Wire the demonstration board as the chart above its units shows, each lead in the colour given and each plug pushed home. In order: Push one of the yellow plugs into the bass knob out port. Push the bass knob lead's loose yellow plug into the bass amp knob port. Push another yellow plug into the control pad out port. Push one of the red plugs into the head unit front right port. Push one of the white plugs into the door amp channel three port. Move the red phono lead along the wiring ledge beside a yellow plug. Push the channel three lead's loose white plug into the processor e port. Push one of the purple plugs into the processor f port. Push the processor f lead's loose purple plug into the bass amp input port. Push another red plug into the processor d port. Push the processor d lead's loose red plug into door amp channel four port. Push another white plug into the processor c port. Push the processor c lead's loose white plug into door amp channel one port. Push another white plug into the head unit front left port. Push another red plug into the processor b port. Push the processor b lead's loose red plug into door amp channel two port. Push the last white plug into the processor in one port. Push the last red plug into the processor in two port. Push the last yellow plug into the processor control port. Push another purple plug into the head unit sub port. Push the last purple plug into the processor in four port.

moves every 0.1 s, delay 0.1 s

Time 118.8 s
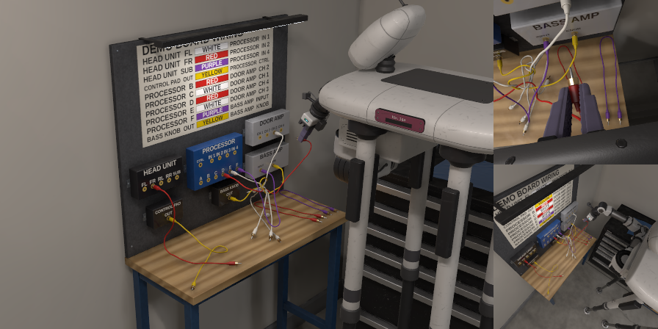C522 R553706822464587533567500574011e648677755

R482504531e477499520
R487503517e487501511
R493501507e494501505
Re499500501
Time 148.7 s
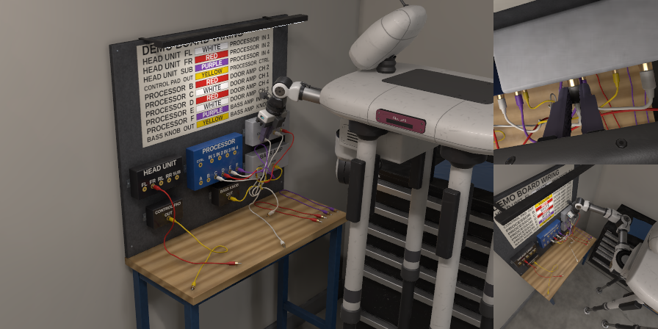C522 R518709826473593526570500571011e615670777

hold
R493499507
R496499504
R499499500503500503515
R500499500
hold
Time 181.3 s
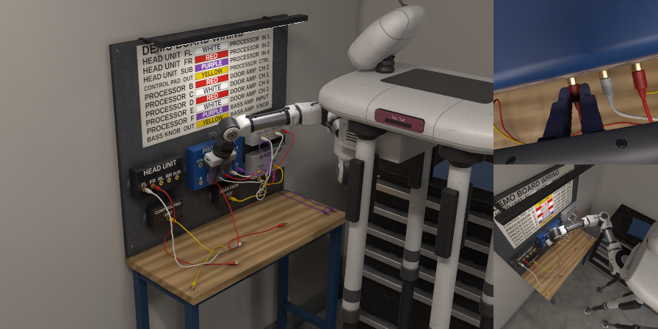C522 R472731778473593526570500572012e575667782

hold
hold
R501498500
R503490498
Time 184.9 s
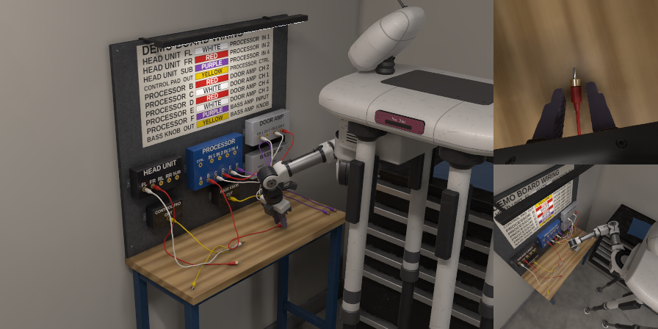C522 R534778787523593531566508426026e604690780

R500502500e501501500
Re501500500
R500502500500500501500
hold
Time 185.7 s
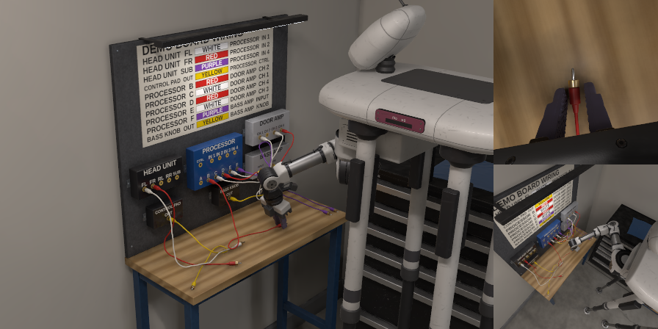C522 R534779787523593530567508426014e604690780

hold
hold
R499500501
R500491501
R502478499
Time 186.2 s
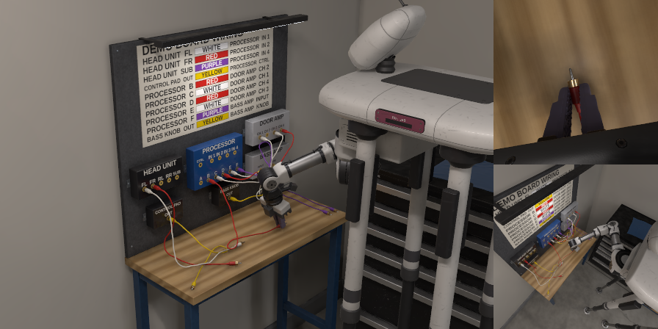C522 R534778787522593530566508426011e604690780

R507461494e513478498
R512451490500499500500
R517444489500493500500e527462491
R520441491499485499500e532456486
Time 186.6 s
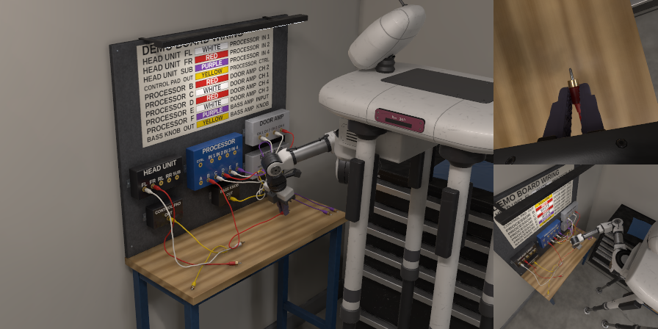C522 R537761784521593531568509427011e609683779

R520438497499476498500e539453479
R517438506498469498500e543456472
R512442517498463498500e543466468
R507445528499460498500e539475468
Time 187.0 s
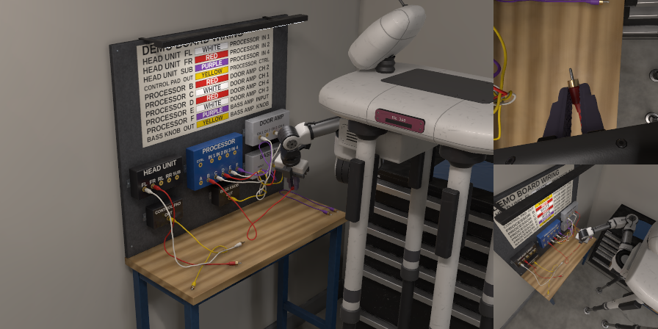C522 R546733786508593536593506463011e629661767

R500451538499458499500e529487475
R493458544499458499500e517497486
R486466549500458498500e503505499
R481472551501458498500e492510509
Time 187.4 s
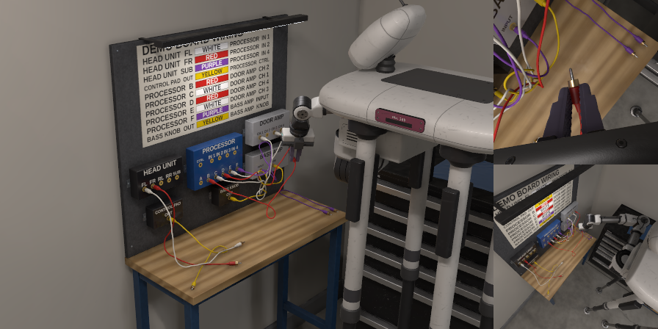C522 R544715803489594533597503522011e637658761

R476479548502461499500e484513516
R475485541502465499500e478511519
R478492529502474499500e479507516
R484496518501483499500
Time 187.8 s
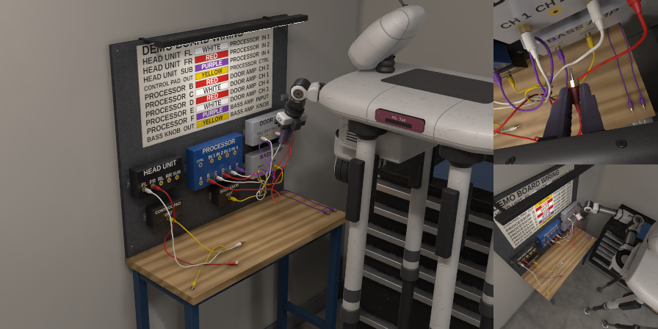C522 R534708821476594526575501566011e629663768

R491498508501491499500
hold
hold
hold
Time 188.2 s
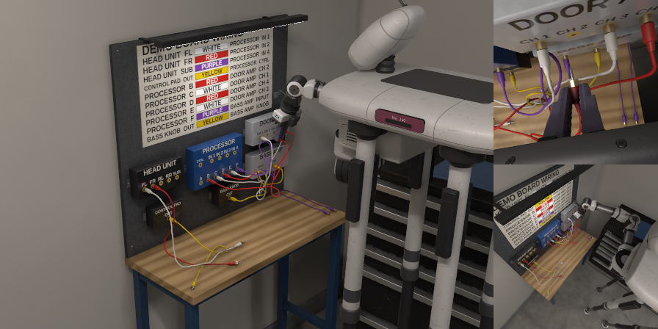C522 R532707823475594525570500571011e627663769

hold
R499501503
R498500507500500501500
R497500511
R496501514501500501500
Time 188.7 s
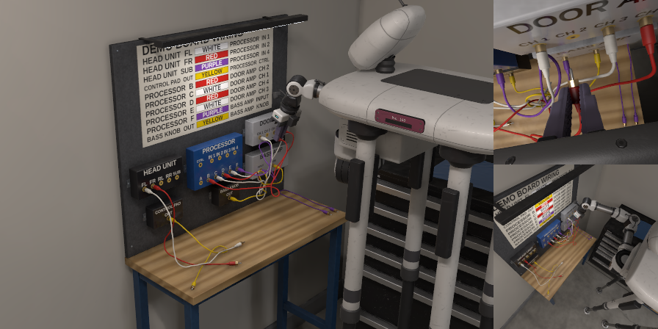C522 R531707824475594525570500571011e626664770

R494501514
R493500512
R492500509
R492500508501500501500
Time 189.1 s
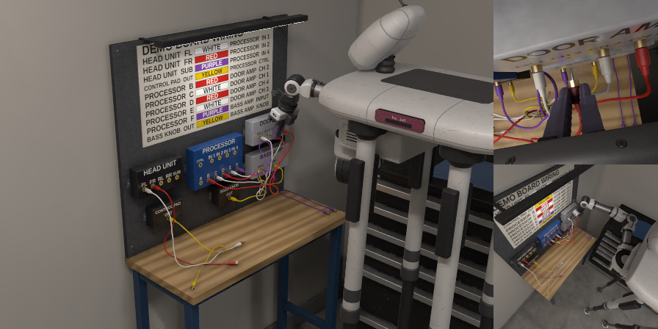C522 R529708830474593525570500571011e622665772

R492500507
R493500507501500501500
R492499508e493498503
R492499508502500502500e495498502
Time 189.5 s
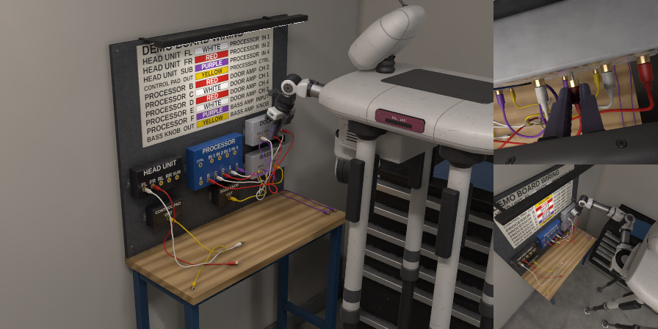C522 R526708833473593526570500571011e619665774

R492499509
R491499509
R493499507
R493499507
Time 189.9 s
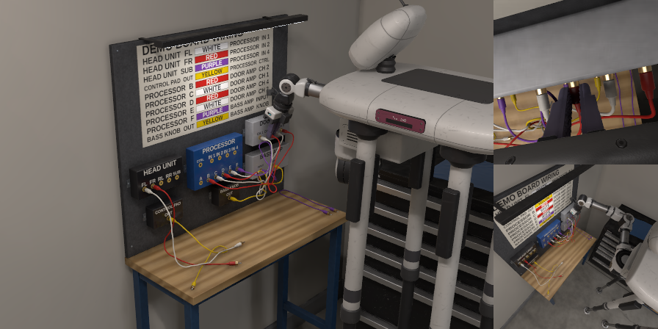C522 R525708834474593525570501572011e618665774

hold
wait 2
R497499503
R500499500503501502515
hold
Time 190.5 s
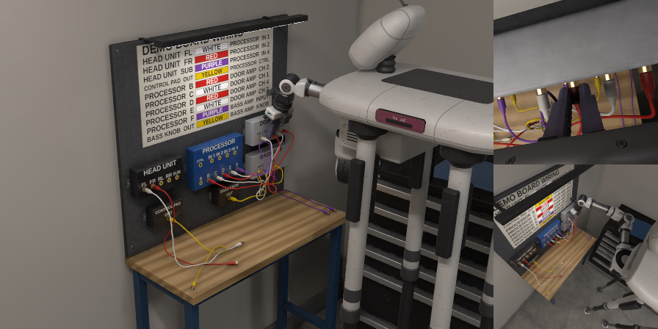C522 R525708834473593526570500571011e618665774

R500499500
hold
R500500500500500501500
hold
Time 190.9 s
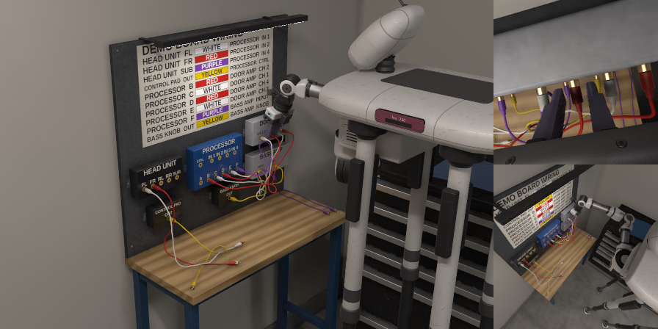C522 R525708834472592528570500571026e619665774

R501498499
R503490497
R505481492
R505474477500502500500e510482491
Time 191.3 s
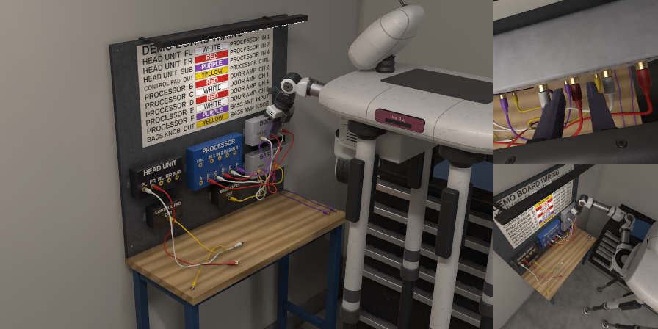C522 R526705833472592527570500571026e620665774

R504473461500505500500e514477487
R499482447500508499500e513479487
R493496438500510500500e510481488
R488509435500514500500e501480492
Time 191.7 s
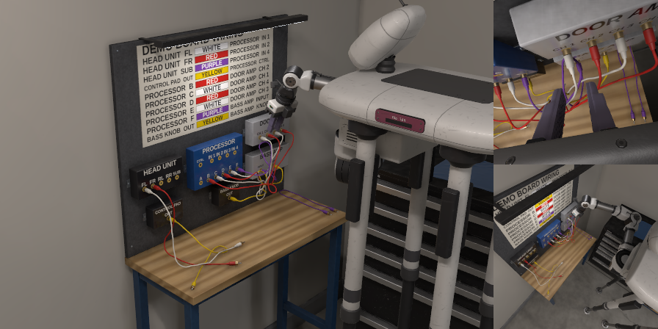C522 R525696812475592531577500563026e626655768

R486518437499518500500e490486500
R482527441499522500500e476501513
R480535446500525500500e464501518
R479539449500526500500e452497519
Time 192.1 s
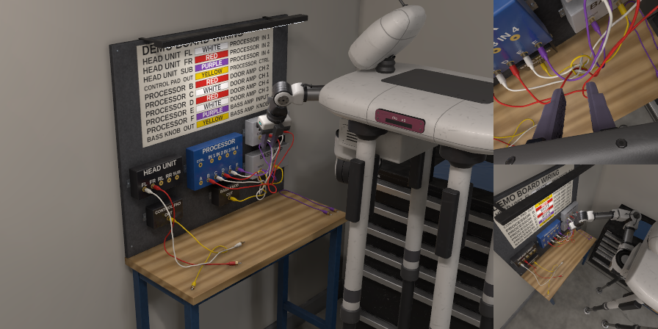C522 R519705790483592536591500541026e621652769

R479540451500527500500e441510523
R478541452500528500500e432520524
R477544454500529500500e425516517
R477547457500529500500e423510508
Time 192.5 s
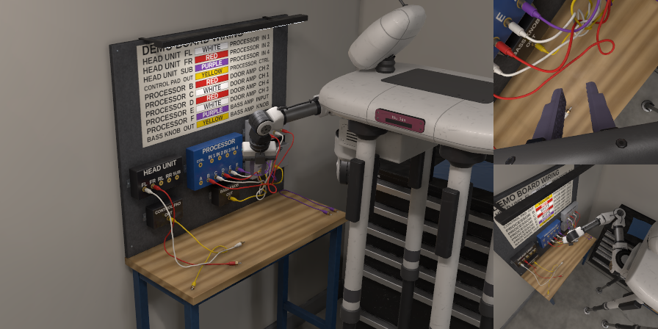C522 R510722769498591541600500503026e598656778

R477549461500530500500e426518503
R479554468500530500500e433532500
R481558476500530500500e443540497
R484558485501528500500e456542495
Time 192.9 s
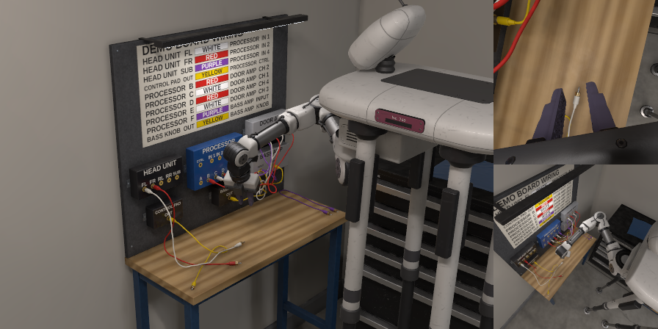C522 R500747753518591537590500456026e561668780

R488553493501524500500e470539495
R492541498500518500500e484531497
R495527500500512501500e491519498
R498514500
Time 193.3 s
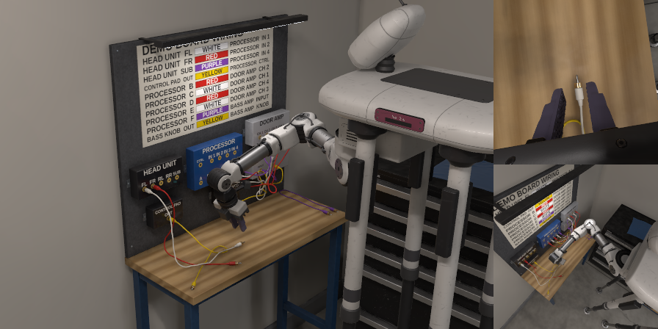C522 R496764751528591532575500434026e552680778

R499504500
R499500500499500500500
hold
R500500500
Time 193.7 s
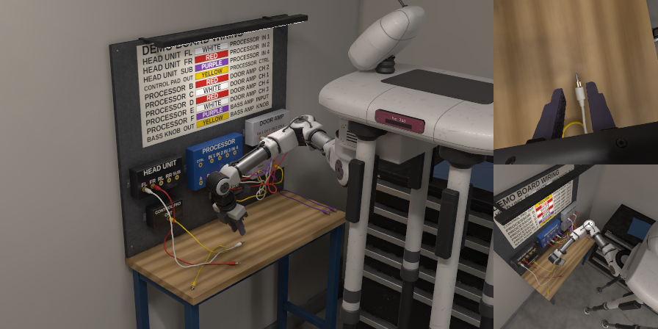C522 R496766751529591531573500432026e551682778

hold
R500504500
R499509499500501500500
R499515498500502500500
R499518498500502500500
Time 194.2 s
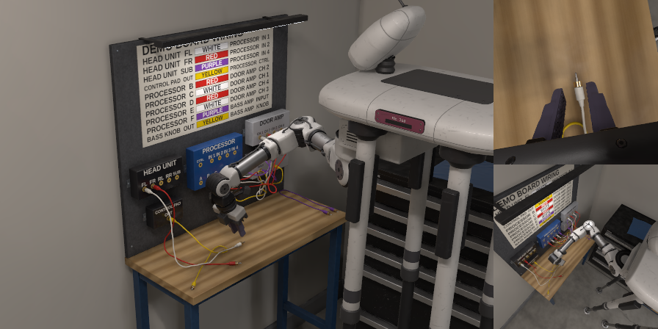C522 R496768751529591531573500432026e551684778

R499517498500502500500e498517498
R499514499e502520499
R500512499500501500500
R500511500
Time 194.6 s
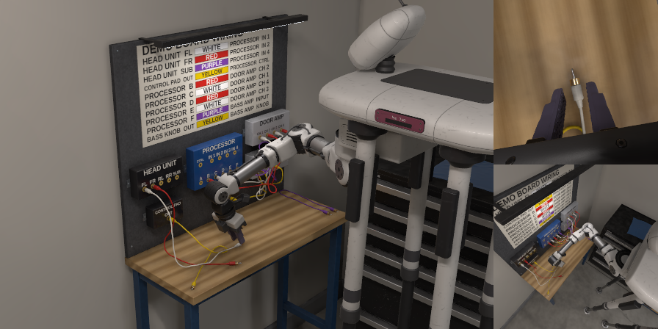C522 R495775750530591530571500430026e550691777

R499509500
R499508500
R500505500
hold
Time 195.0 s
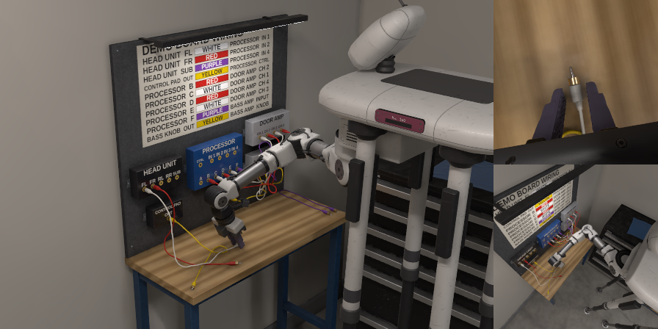C522 R495779750530591530571500430026e550694777

hold
R501502500500500500474
hold
hold
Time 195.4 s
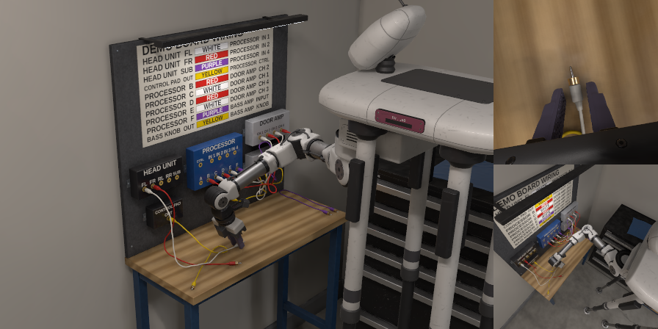C522 R495779750529591530571500430026e550694777

hold
hold
hold
hold
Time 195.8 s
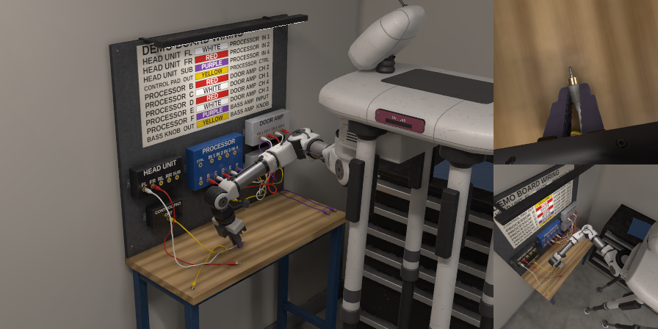C522 R495779750529591530571500430011e550694777

hold
R500496500
R500485500
R501469499500497500500
R501455499500493500500e506471505
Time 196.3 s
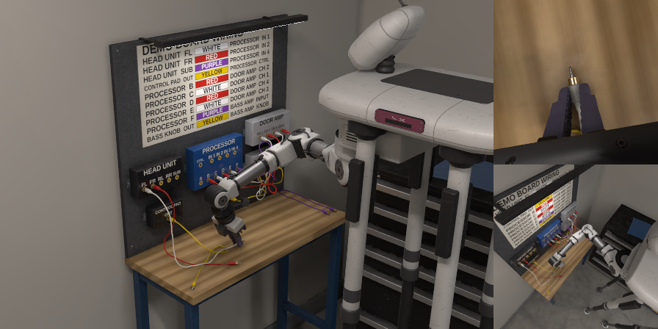C522 R495776750530591530571500430011e551693777

R501444500500485500500e508463505
R501438501500476499500e513457505
R500437504501468500500e519454504
R497439509501462500500e526454503
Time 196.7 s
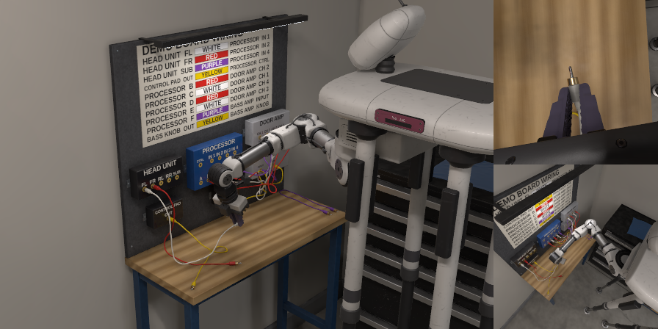C522 R495754750522591535584500446011e554678779

R494445515501459499500e532461502
R490452520501459499500e537469502
R486459523500459500500e541478502
R482464526500458500500e540486501
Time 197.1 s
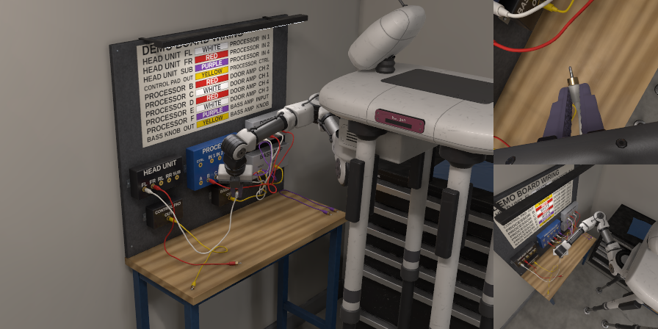C522 R493731756500590543600500501011e567662780

R479469527501460501500e536494501
R479474525501463501500e529501501
R482480521501470501500e521504501
R487487515500478500500e513505501
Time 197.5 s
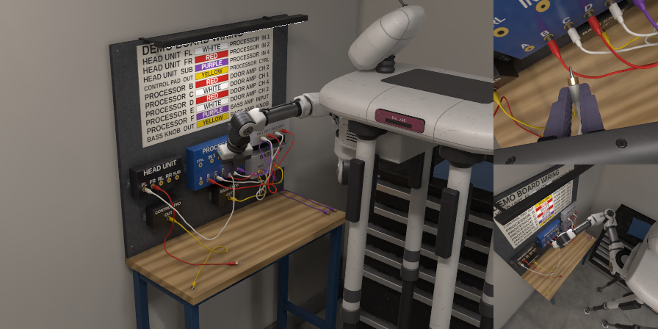C522 R485717767476590536584500555011e582658780

R493493509500487500500
hold
hold
hold
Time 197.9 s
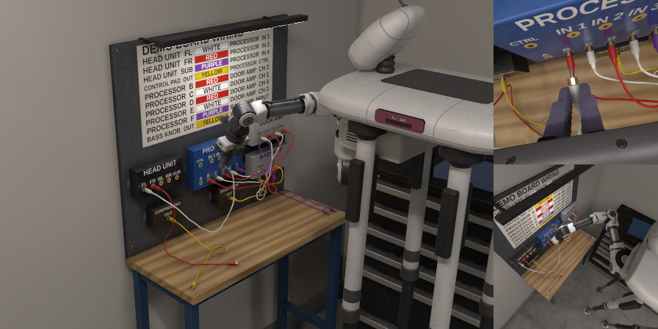C522 R481713771468590531570500571011e586660781

hold
R500500500
hold
hold
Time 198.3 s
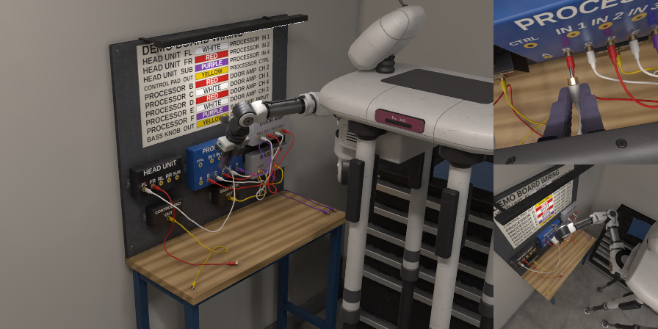C522 R481713771469590531570500571011e586660781

R499500503
R498500507
R497501511499500499500
R496501513
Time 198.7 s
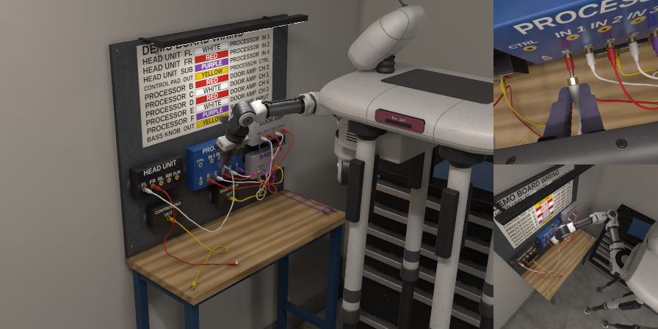C522 R481713772469590531570500571011e586660781

R494501513499500499500
R492500512
R491500510
R492500508e494499500
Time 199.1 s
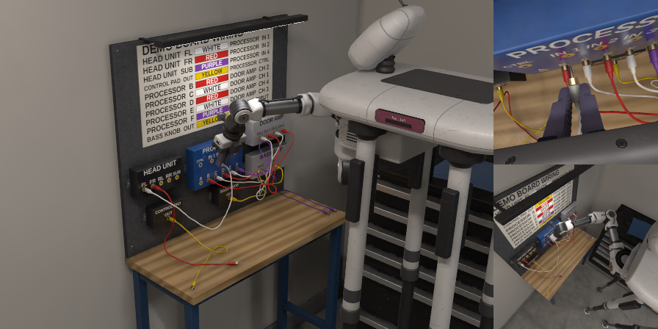C522 R479714778470591529570500571011e584662781

R492500508e495498500
R493500507501500501500
R492499508
R492499508
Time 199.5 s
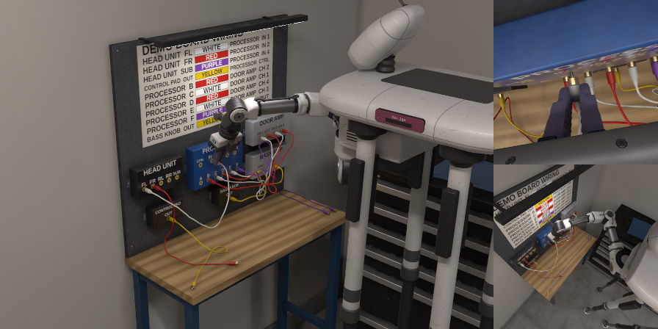C522 R476714781470591529570500571011e582661781

R491499508502500502500
R492499508
hold
R492499508
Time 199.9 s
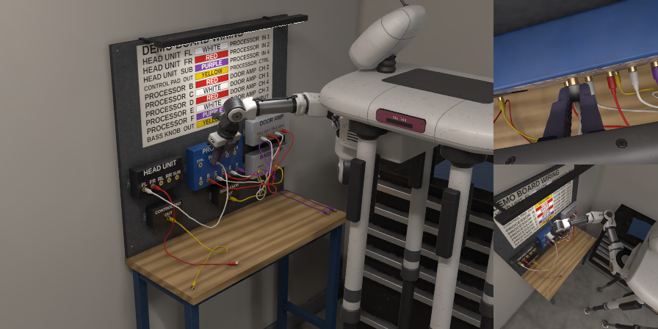C522 R475714782471591529570499571011e580662781

hold
hold
R496499504
R499500500502500503515
R500499500
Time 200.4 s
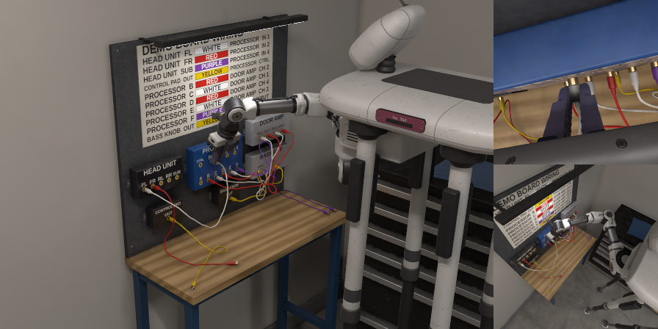C522 R475714782470591530570500571011e580662781

R500499500
hold
R501499499
R503492497
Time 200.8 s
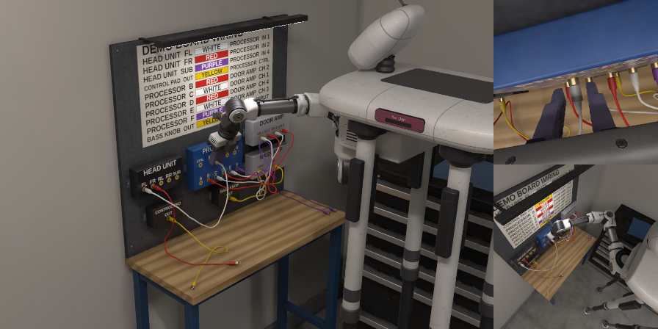C522 R474714782469590531570500571026e581662781

R505483493500498500500e506488497
R509478483500485500500
R512478472499470500500
R514481465499458500500e527512501
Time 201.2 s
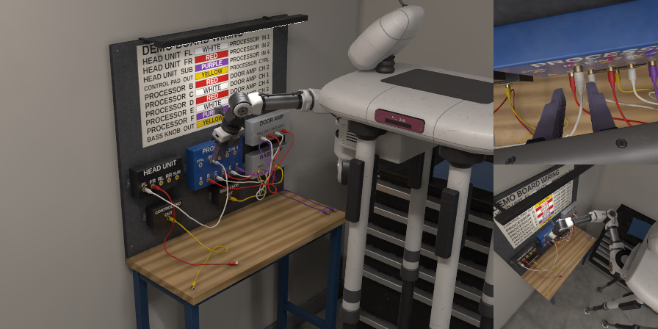C522 R477707777465590526559500581026e585659781

R514484461499452500500e522519502
R515486459499450500500e514521502
R516488459498449499500e504523503
R516491460499449499500e495524504
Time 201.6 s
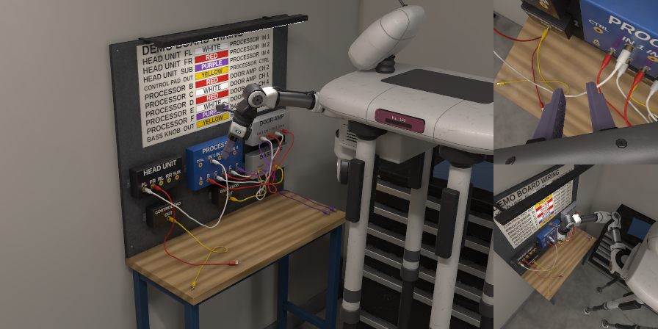C522 R483700760457590497495501600026e594666781

R516493461499449499500e486521504
R515497462499449499500e480520504
R515501465499449498500e471517503
R512510468500449498500e465517502
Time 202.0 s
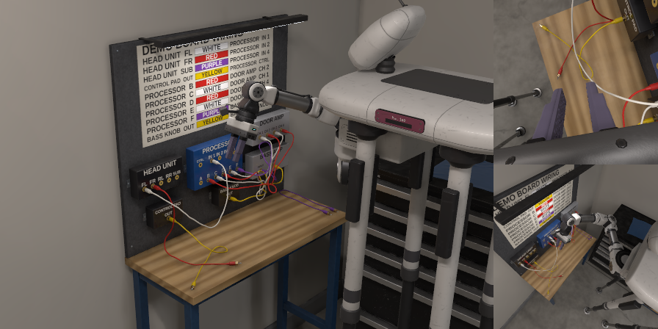C522 R490698744472591469429502571026e590675783

R509518471500449499500e463518501
R507528472500449499500e460519498
R505534473500450499500e463506497
R503539471501450499500e462493495
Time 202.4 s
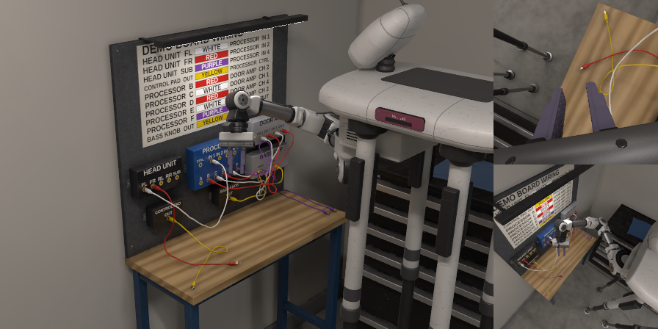C522 R494708730506591459400505495026e571683783

R503541470501450500500e461488493
R503542469501450500500e458486490
R504545470501450500500e456487487
R503546474501450501500e455494484
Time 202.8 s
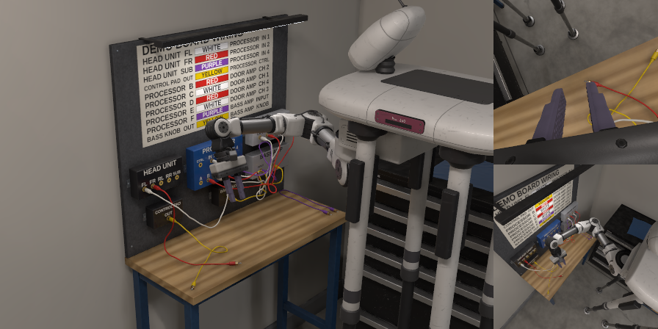C522 R495724719530591473423506436026e558679780

R502548480501450501500e457507483
R497554490501451501500e461504482
R492558501501453502500e466504482
R488556510501458502500e475511487
